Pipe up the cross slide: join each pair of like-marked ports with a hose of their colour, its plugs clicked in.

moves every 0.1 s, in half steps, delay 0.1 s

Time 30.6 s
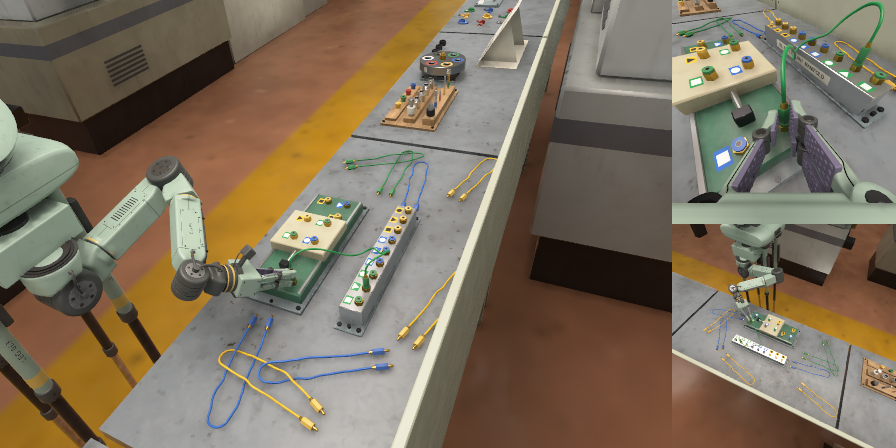C539 R451704449572550548556500417013e375661503

R504512502498500504500
R502504501499500502500
R502500501500500500500
R502498501500500500511
R502496501
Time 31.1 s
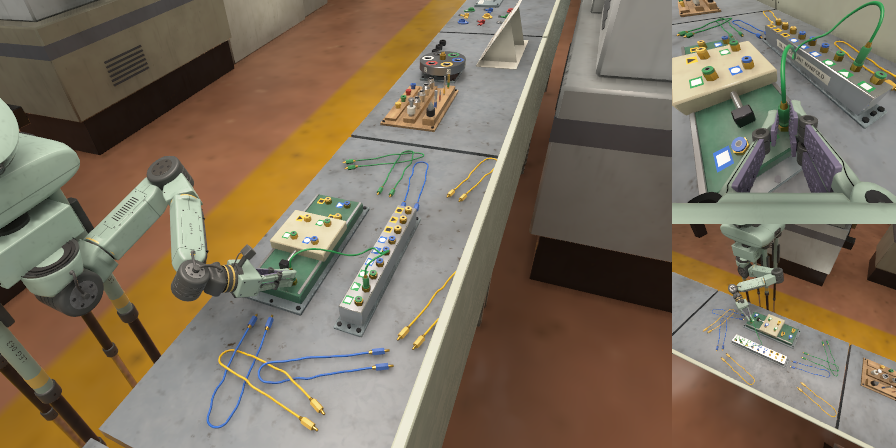C539 R451704449572550549556501417013e375661503

hold
hold
hold
R496500498
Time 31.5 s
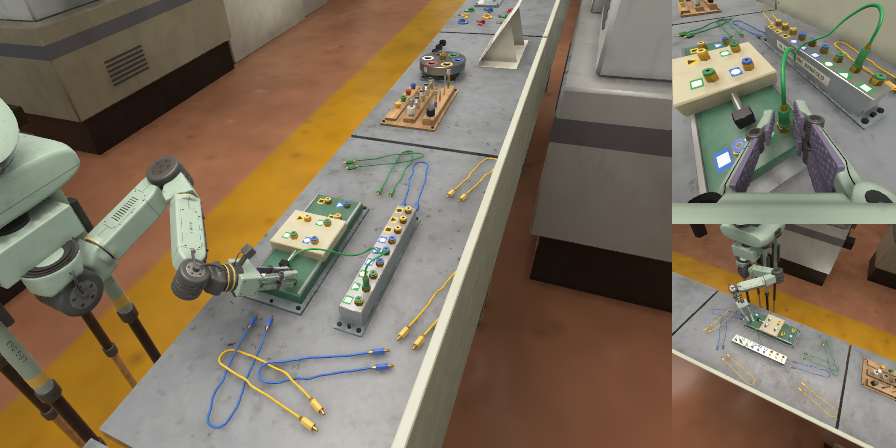C539 R451704449572550549556501417024e375660503

R493498496
R489492492
R482484486
R473478482
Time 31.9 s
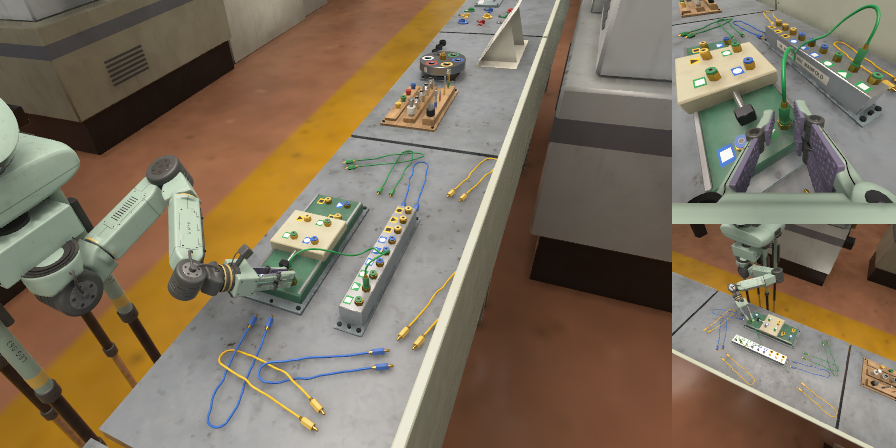C539 R448702448572550548556500417024e375659502

R470472480499500497500
R475446483501500489500
R482422486502500483500
R485406490503498477500e484456492
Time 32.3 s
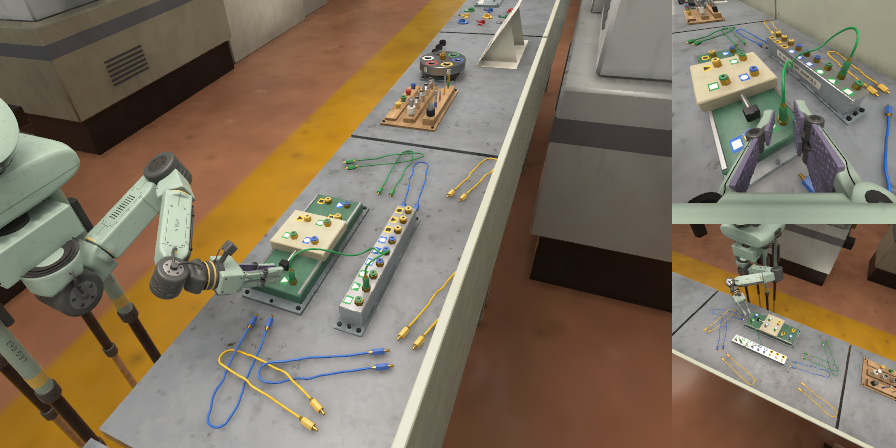C539 R443693444574546548555498417024e375657502

R483398489502498474500
R483398489504500475500e490474493
R483396489505500473500e497484494
R487412491503500477500e503494495
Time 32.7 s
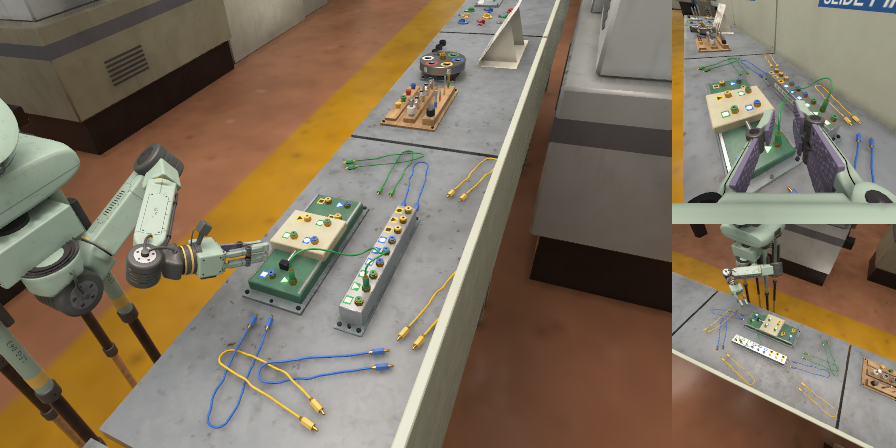C539 R440671442581531549554489417024e372649500

R489428492503500481500
R494458495502498488500
hold
R502500501
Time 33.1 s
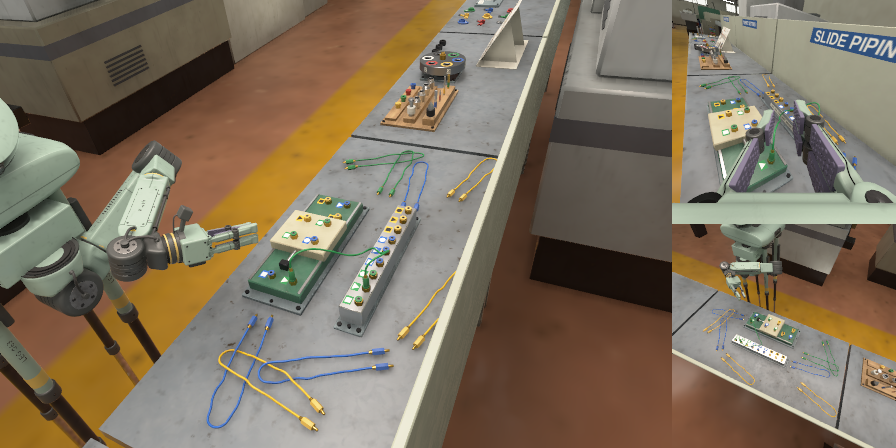C539 R437659440584521550553484417024e372646499

hold
hold
hold
B502502500
B506508500
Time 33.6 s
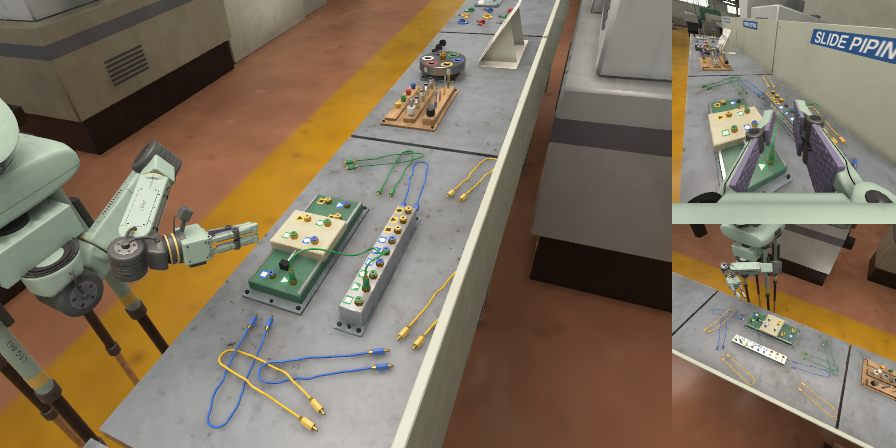C539 R438659440584520550554484417024e372646499

B512517501
B519526502
B524532502
B527536501
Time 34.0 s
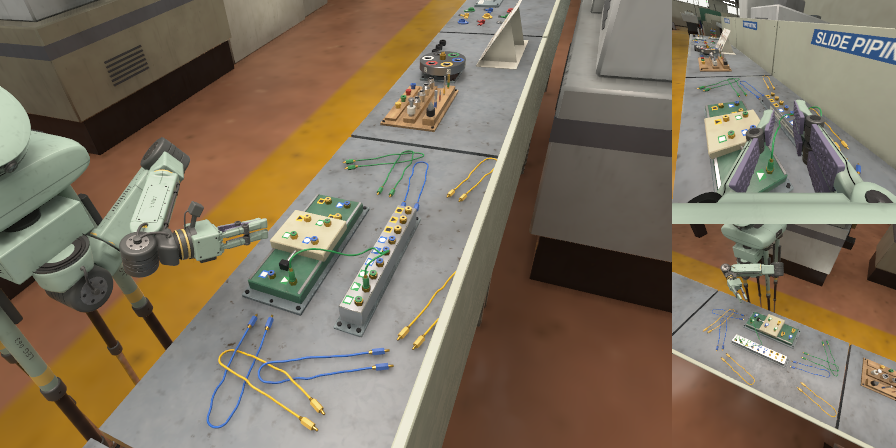C539 R446659446584520551554484417024e383646505

B527537501
B526536502
R500500500 B523532502
B520526501
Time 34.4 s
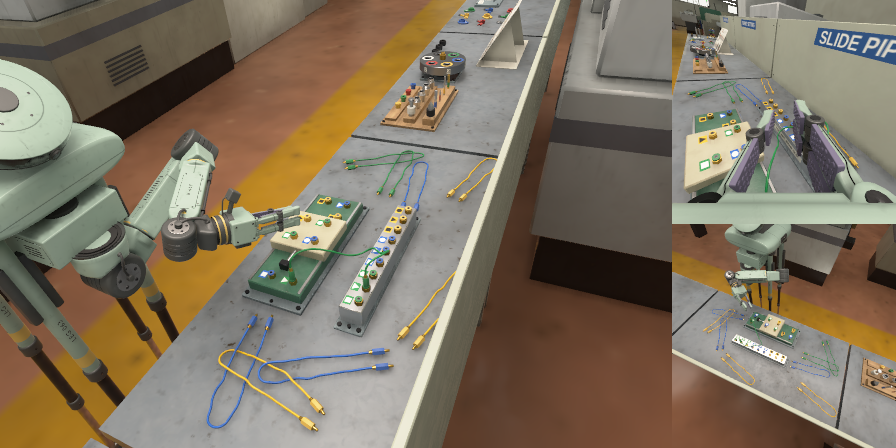C539 R464659456584520551554484417024e399646514

B514518501
B507509501
hold
hold
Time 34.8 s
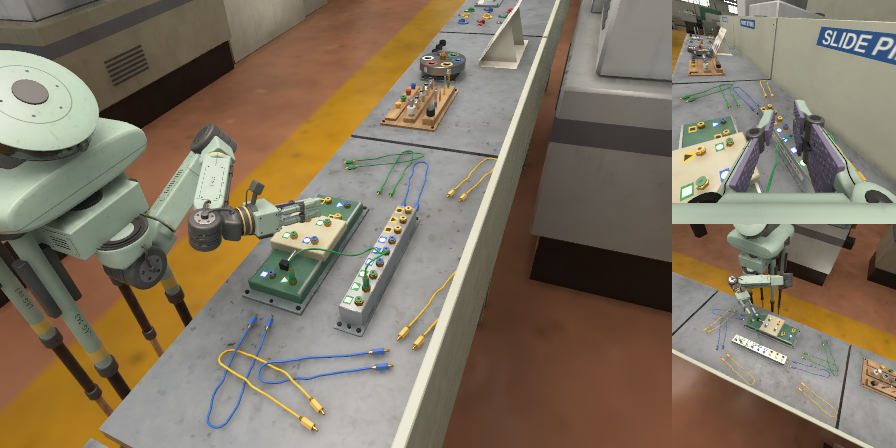C539 R471659460583521551554484418024e405646518

hold
hold
hold
hold
R533500484e529504483
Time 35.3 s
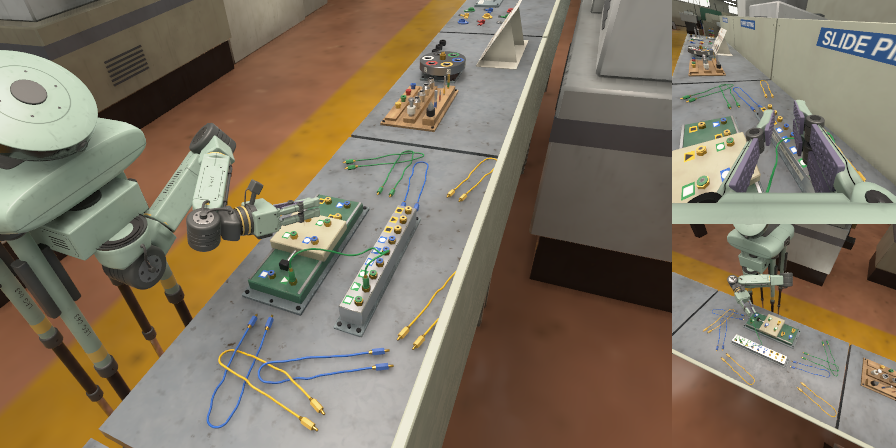C539 R471659460583520551554484418024e405646517

R568500468e552504466
R588502460
R592500458
R587498459
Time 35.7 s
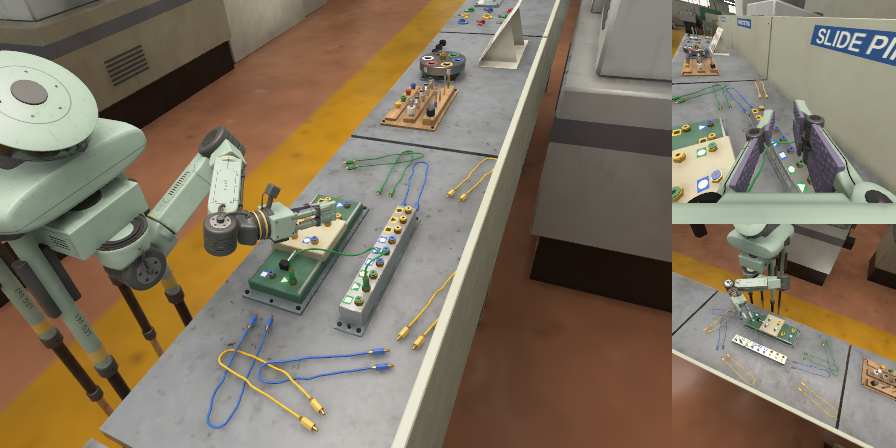C539 R485659453583521552555484418024e416646508

R578500464
R546500477
R514500491
hold
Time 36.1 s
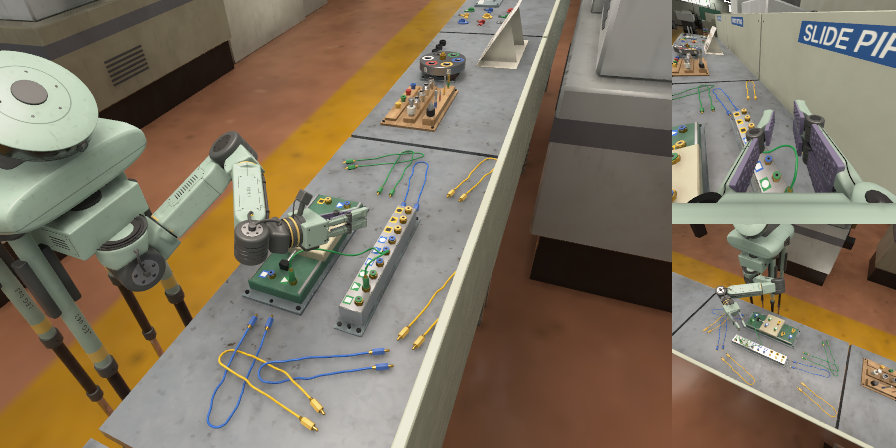C539 R498659447583521552555484418024e422646502

hold
R504500497490502511500
R506498492479502523500
R509498487475502527500
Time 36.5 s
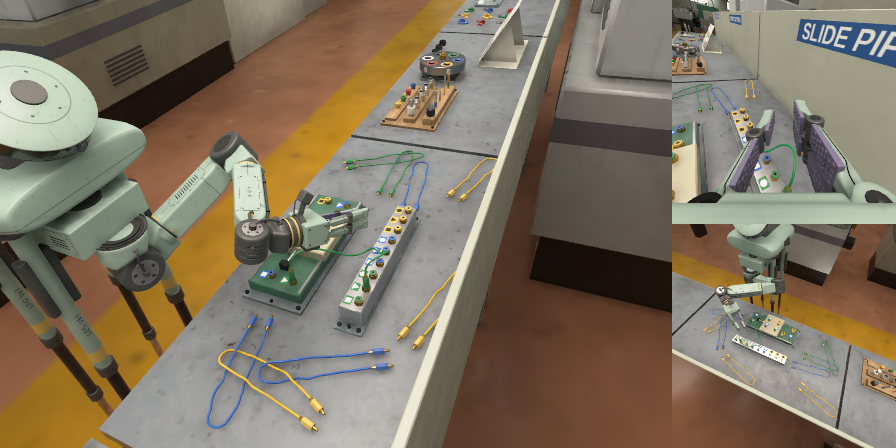C539 R498659447582527550555483418024e423648502

R513502484475502527500
R517508480475502527500
R519512476473502526500
R526518468473502526500
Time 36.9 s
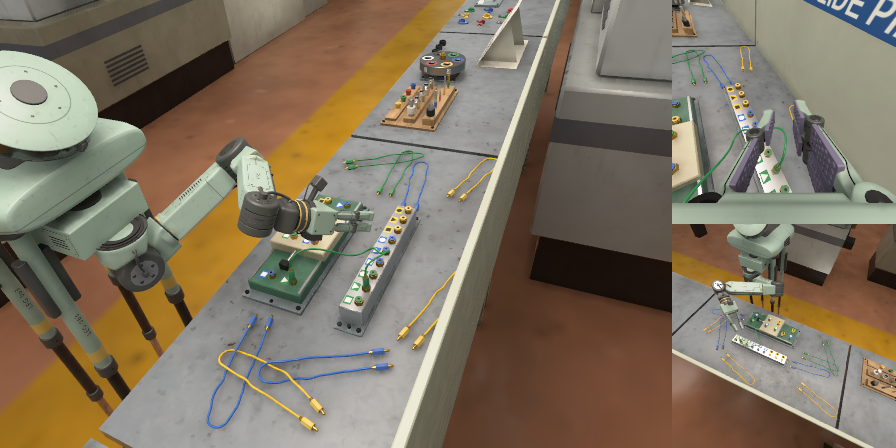C539 R501660443575552541558479421024e427651499

R530524464475502527500
R533532458475502527500e522498466
R535538455475502527500e520496465
R537540454475502527500
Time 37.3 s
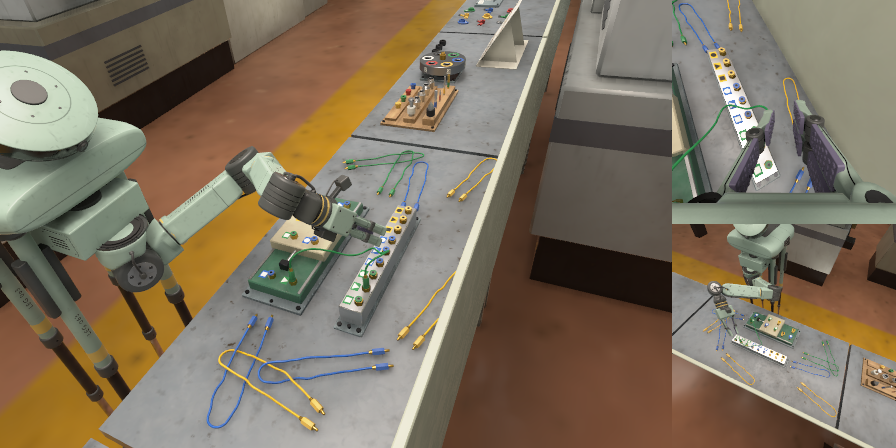C539 R508665435562574528562477425024e433653492

R541546451475502527500
R541552451475502527500
R539556451475502527500
R536558456475500527500
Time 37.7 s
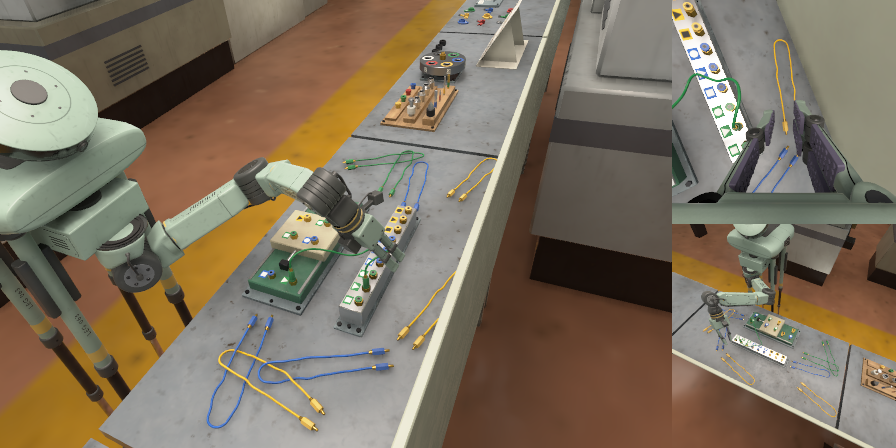C539 R516676424544589512566477429024e441659481

R533554463476500524500
R521536477485500515500
hold
hold
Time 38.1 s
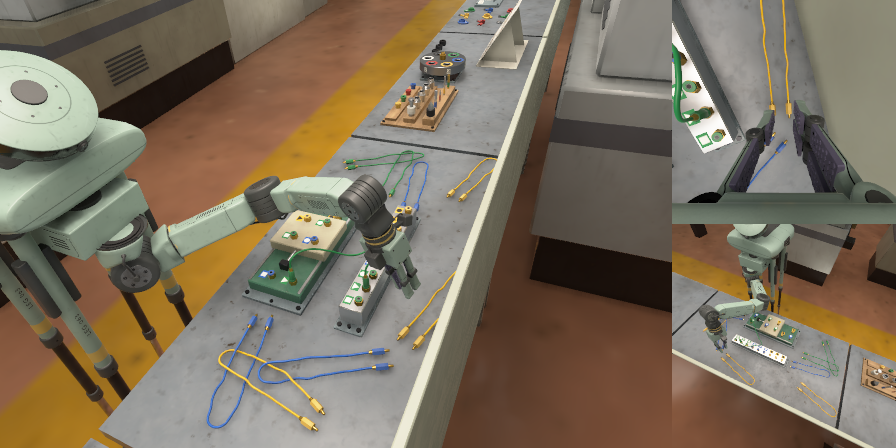C539 R522685418530595500569478432024e444664475

hold
hold
hold
R513524489489500512500
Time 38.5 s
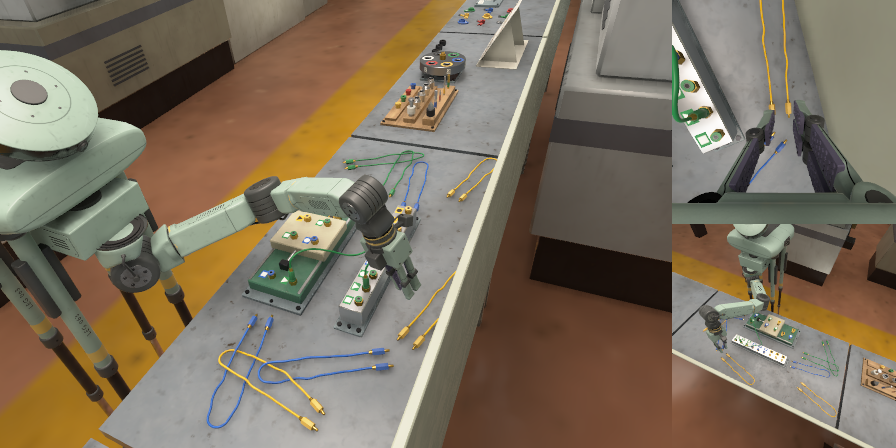C539 R522685418531595500569477432024e444664475

R524550476478500525500
R526564475475502527500
R522562480475502527500
R518556487476500528500
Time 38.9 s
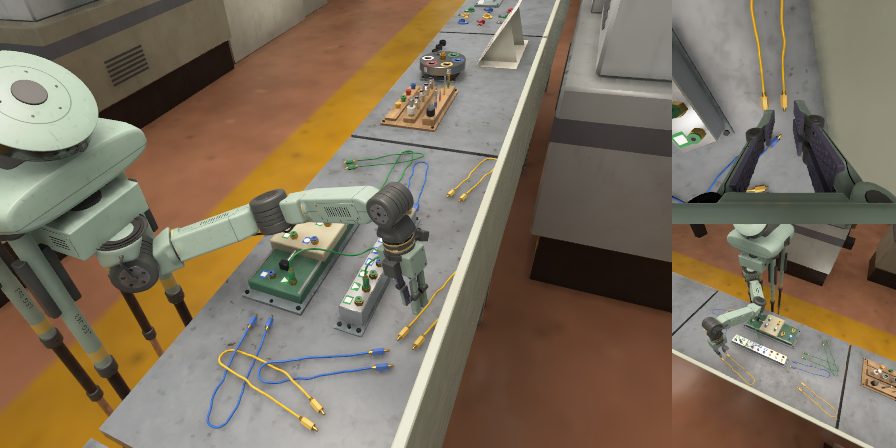C539 R527696413512598483573480435024e448670467

R516556490477500526500
R513552493485500517500
R506544497494500508500
R503526499
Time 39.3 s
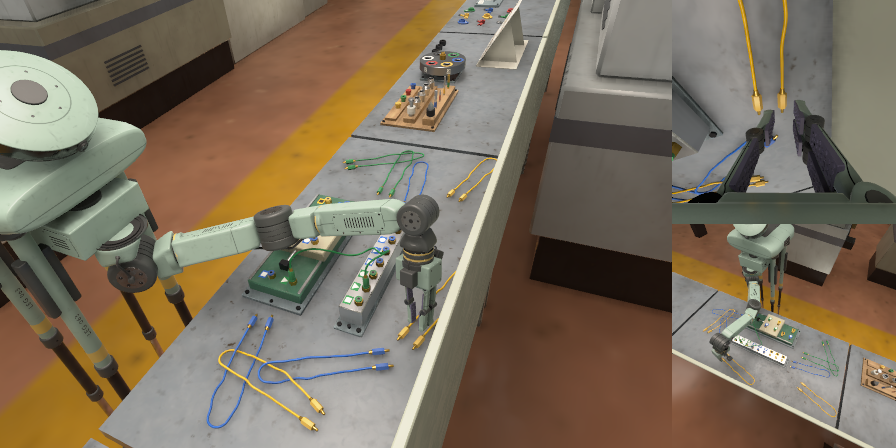C539 R529706412498596472576483437024e449674460

hold
hold
hold
hold
R501500498e496484507
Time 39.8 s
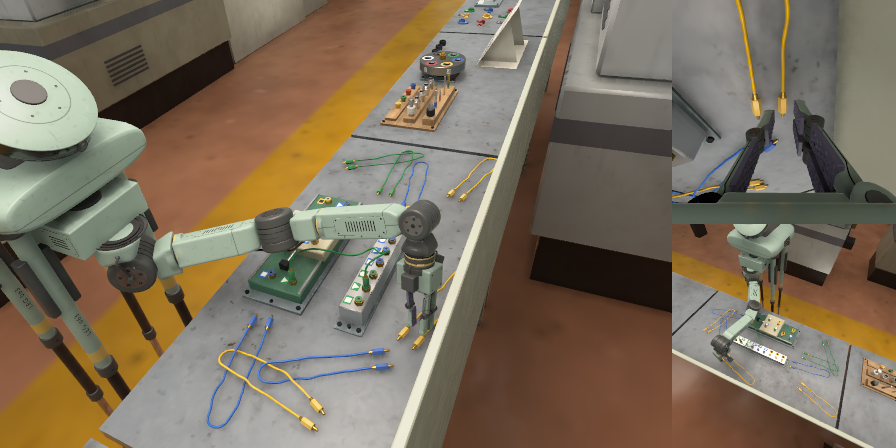C539 R529709412498596472576483437024e449675459

Re493470510
Re493466510
Re492468507
Re492466503
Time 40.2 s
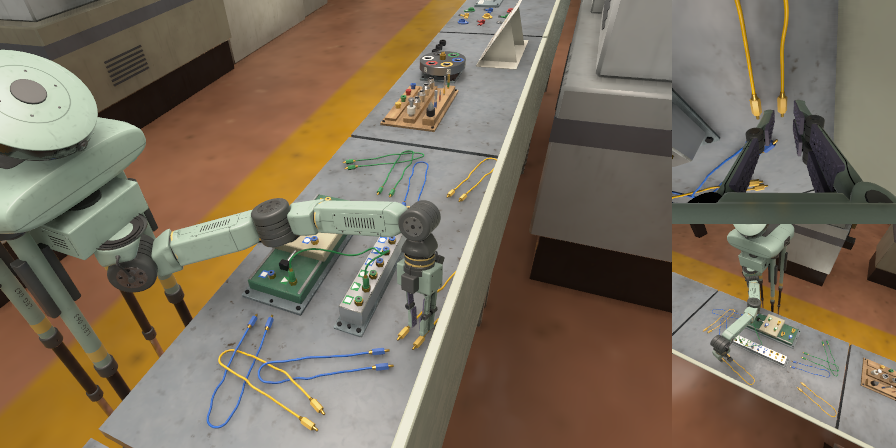C539 R530709412498596472576483437024e449671461

Re491466500
Re492466498
Re491468495
R498500499e488468496
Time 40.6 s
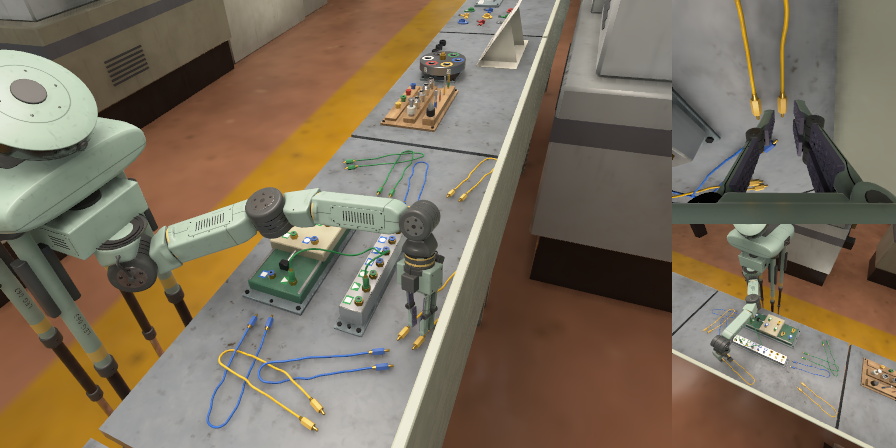C539 R530709412498596472576483437024e447662460

Re490470493
Re490470488
Re492472485
Re493474483
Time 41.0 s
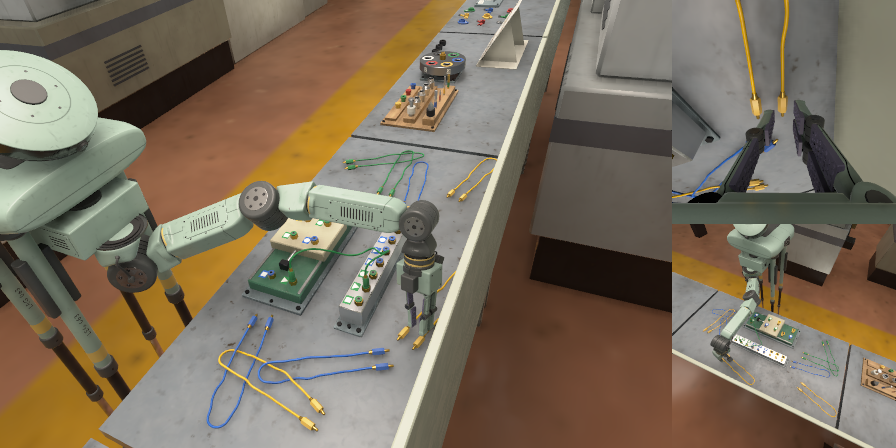C539 R529709412498596472576483437024e445657459

R500500500e491476482
Re493480483
hold
hold
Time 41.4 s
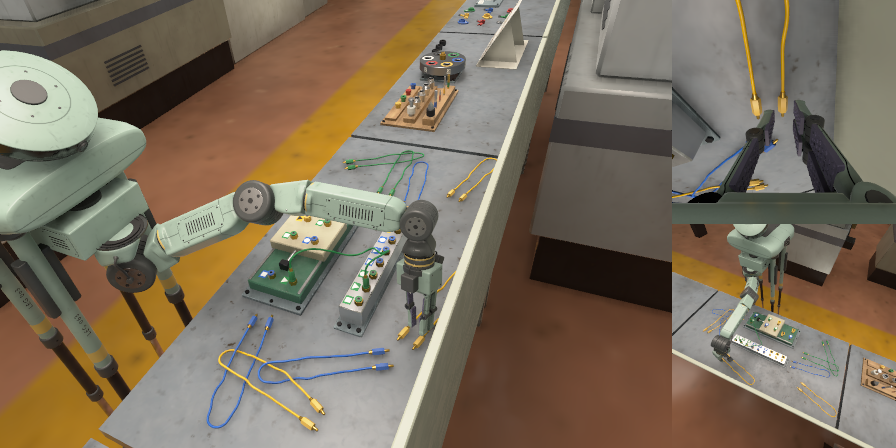C539 R529708411498596472576483437024e444651455

hold
R504524500497502501500
R507546499496504503500e517544507
R507550499496502503500e518546509
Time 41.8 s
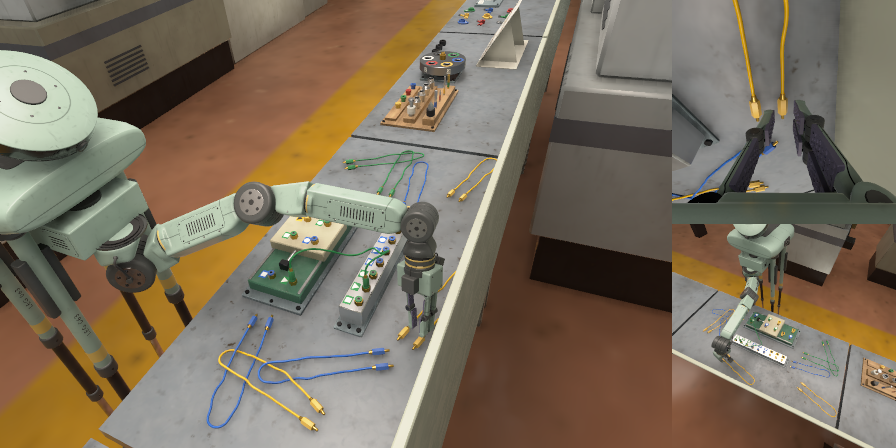C539 R530713411497595470575482436024e445656455

R505536498e511530510
R501520498500500500500e505518507
R501512498e504512502
Re499506502
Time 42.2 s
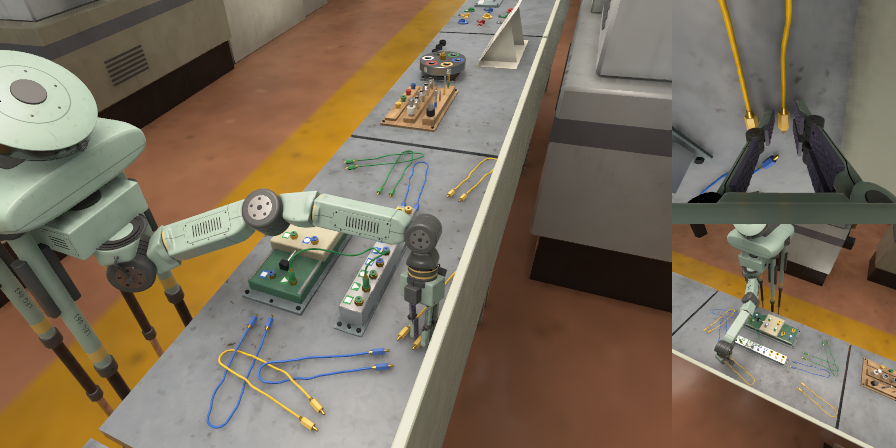C539 R531719411496595470575483436024e447661457

hold
hold
R500502500500500500476
hold
hold
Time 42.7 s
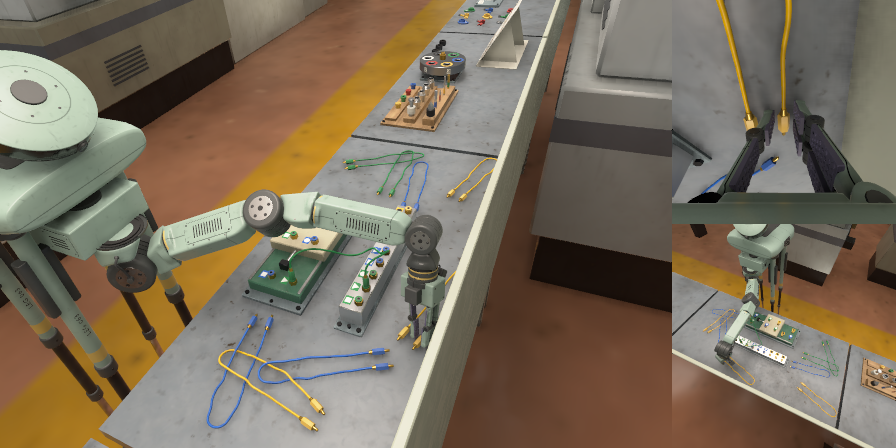C539 R531719411496595470575482436023e447661457

hold
hold
hold
hold
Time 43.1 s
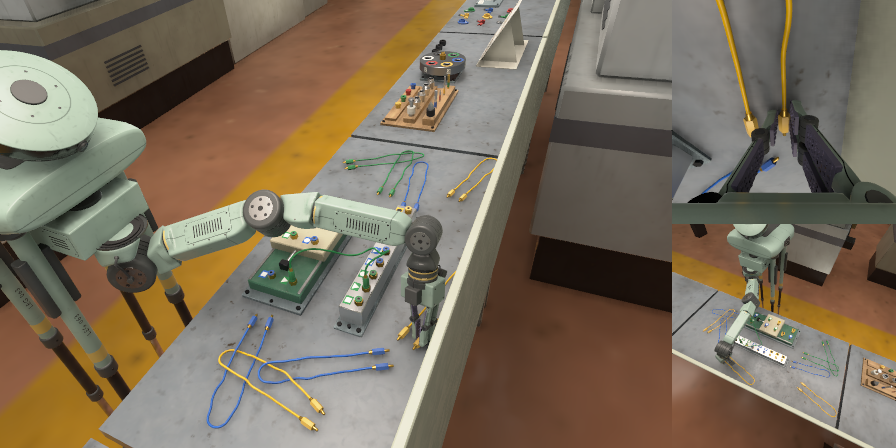C539 R531719411496595470575482436014e447661457

hold
hold
hold
R500476500
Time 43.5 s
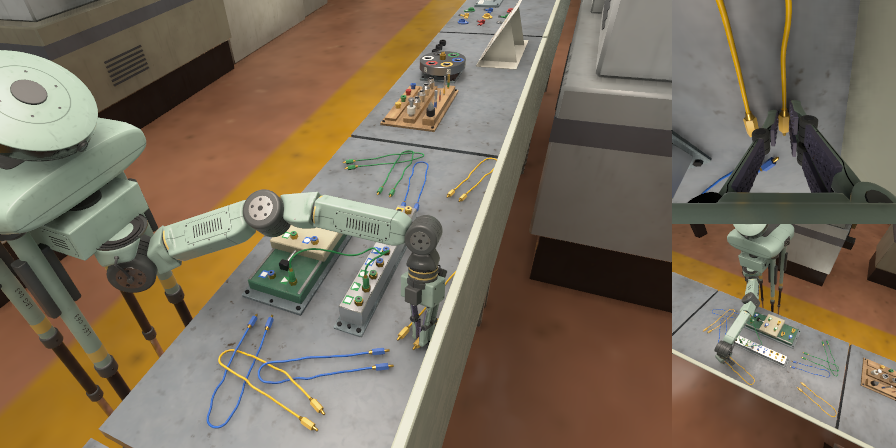C539 R531719411497595470575482436013e447661457

R499450502503500499500
R496426507511500492500
R495420513520500483500e479442514
R493418521527498478500e473438526
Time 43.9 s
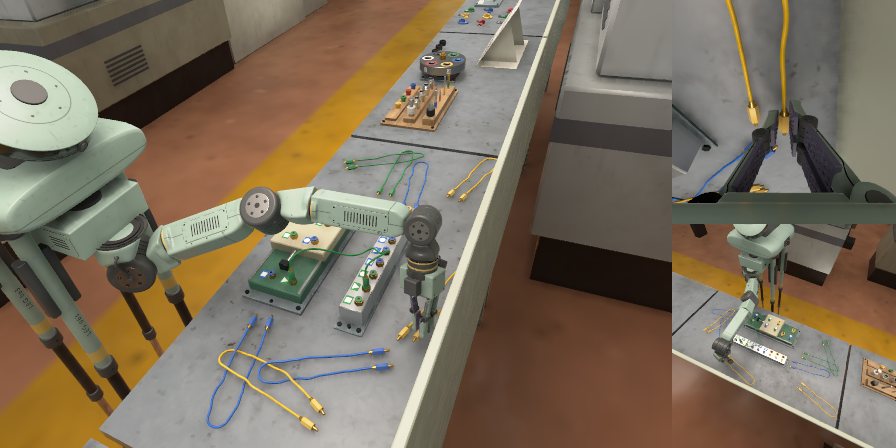C539 R531710412499596473574483436013e446656456

R493422530530498477500e467440528
R491428543531500475500e469446534
R490434554530500477500e469456538
R491440565532500478500e469466547
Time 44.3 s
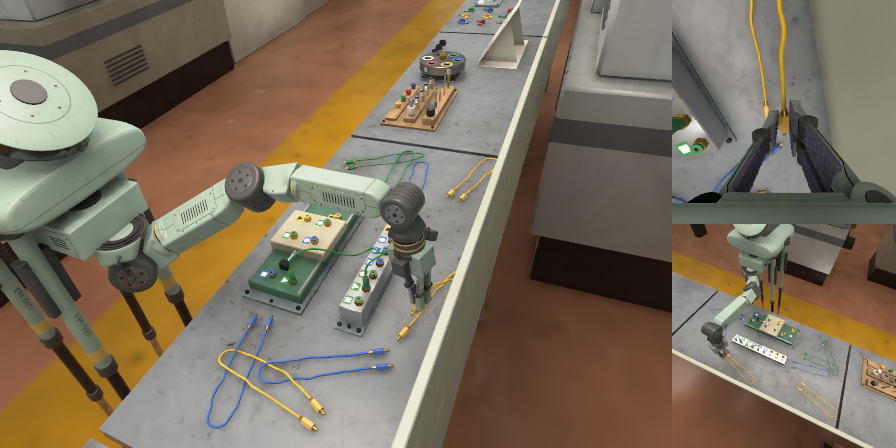C539 R529693418516599493572484433013e439643462

R488446575532500478500e471474555
R488450588533500476500e469484568
R489456596531498475500e470494570
R488464602530498477500e470504575
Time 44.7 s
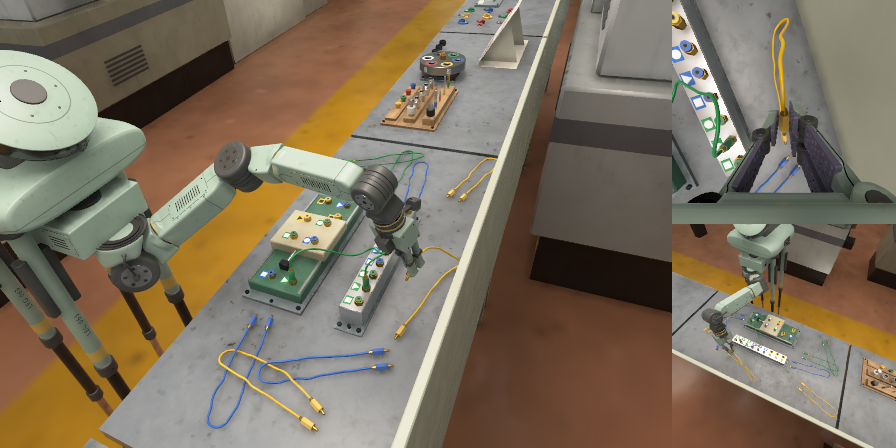C539 R526680437535592518569488429013e431637479

R489470604532498478500e472516576
R488476606532498478500e474526577
R489482603533498476500e475534575
R490490594533498476500e477538567
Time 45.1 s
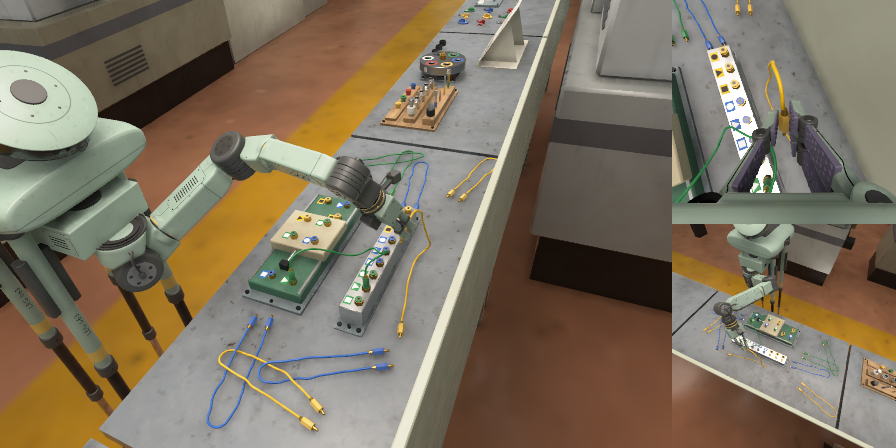C539 R524674456548580536569492428013e426640491

R491498588533498476500e478542560
R493506573532498478500e479538550
R494514564532498478500e477522540
R496524552532498478500
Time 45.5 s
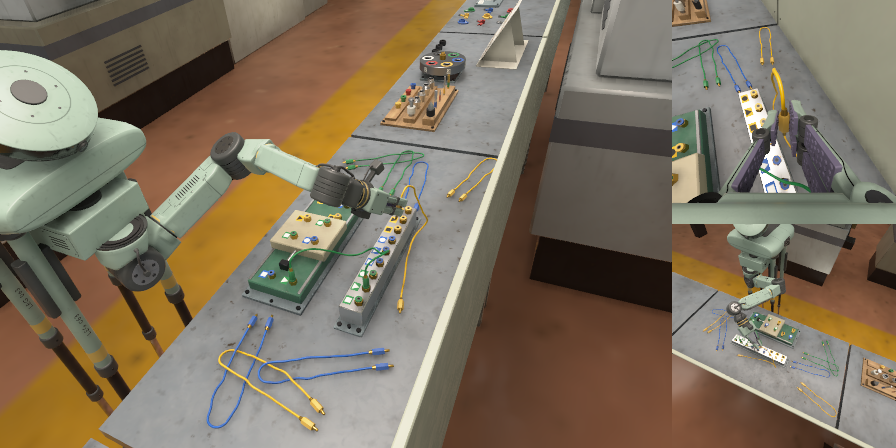C539 R522673475560560553568496427013e421649505

R498534544533498476500
R501544537533498476500
R504550527529498479500
R502550517518500487500
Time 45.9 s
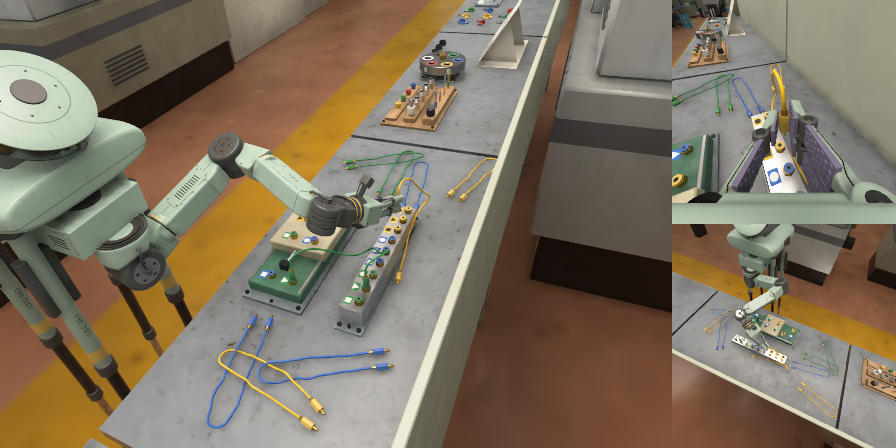C539 R522682486568532566569503428013e419652510

R503544511510500494500
R503526506
R502510501
hold
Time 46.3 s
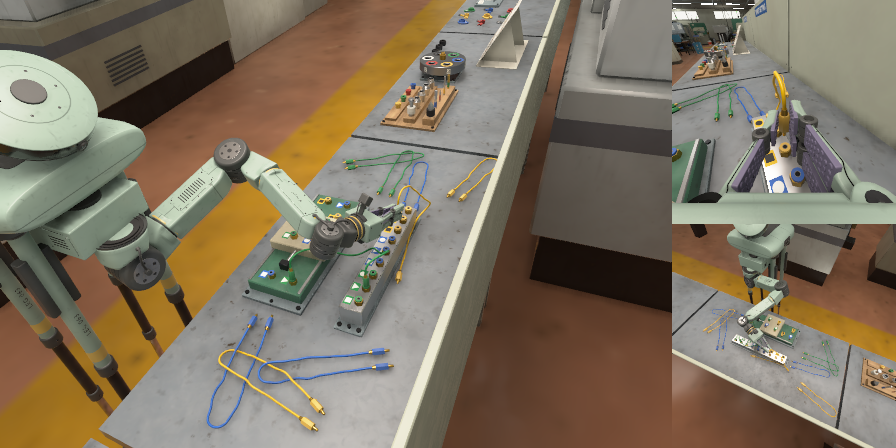C539 R522689488569524568570504428013e420655510

hold
R499516502497500496500
R496532503497500494500
R496534503
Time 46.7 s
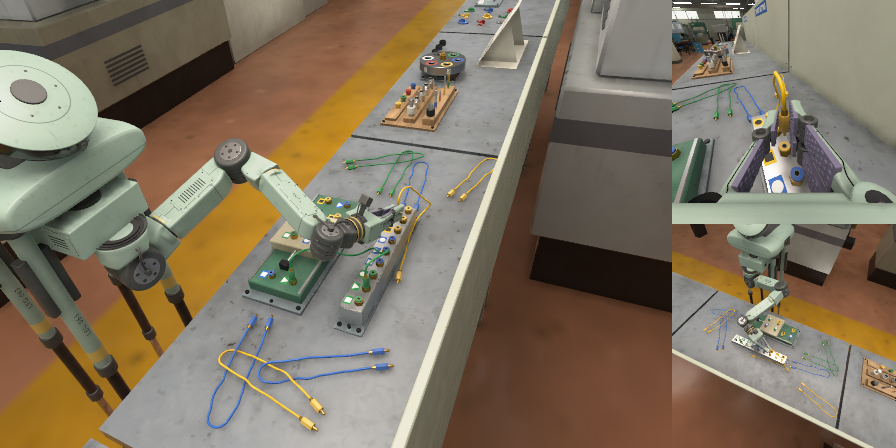C539 R522690488569524568570503428013e420656510

R499524502
R500522500498500499500
R500522500
R500518500499500502500
